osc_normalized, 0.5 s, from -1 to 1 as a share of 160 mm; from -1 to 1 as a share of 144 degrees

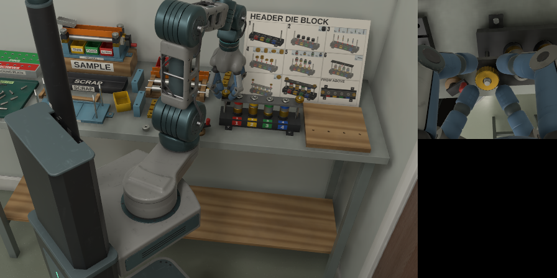R 480 172 116, 0 0 -100, -9 -100 0, 37, tips 0 -28 157, 27 0 157, 0 28 157, -28 0 158. Base. Camera -378 -703 963, 51 56 -65, 76 -65 3

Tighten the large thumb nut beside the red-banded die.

[-0.064, -0.018, 0.168, 0.000, 0.000, 0.003, 0.24, 0.000, -0.113, 0.000, 0.107, 0.000, 0.001, 0.000, 0.109, 0.001, -0.113, 0.000, 0.000, 0.000, 0.000, 0.000]
